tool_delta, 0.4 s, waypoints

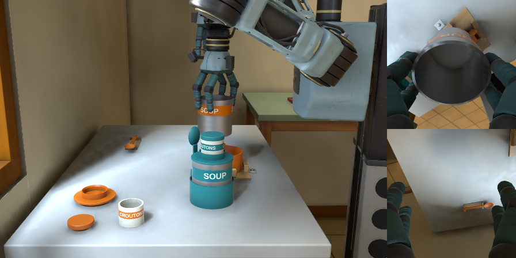R 46 99 1369, 0 100 0, -20 0 -98, 112, tips 19 -66 131, 19 66 131, -19 66 131, -19 -66 131. L 58 207 1064, -2 100 0, 65 1 76, 77, tips 19 47 131, 19 -47 131, -19 -46 131, -19 46 131. Base. Camera 396, 0 25 97, 100 0 0

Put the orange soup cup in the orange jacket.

R500500500500500500500 L478516531499499508485t500482499i500528498m500528497r500475498 B500500500
